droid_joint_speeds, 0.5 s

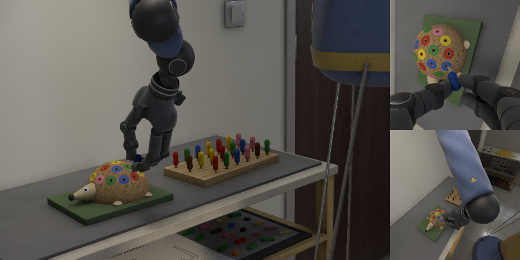R joints 89 16 -128 127 -84 -43 54, 582 -132 949, 45 -21 -87, -78 38 -50, 8, tips 0 -14 177, 15 13 178, -15 20 178. Torso joints 905. Base. Camera 55 1146 1357, 28 -93 -25, -96 -28 -3

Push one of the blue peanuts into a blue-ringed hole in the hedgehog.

[0.08, -0.11, -0.12, -0.06, 0.13, 0.03, -0.07, 1.00, 0.000, 0.000, 0.000, 0.000, 0.000, 0.000, 0.000, 0.000, 0.000, -0.012, 0.000, 0.000, 0.000]
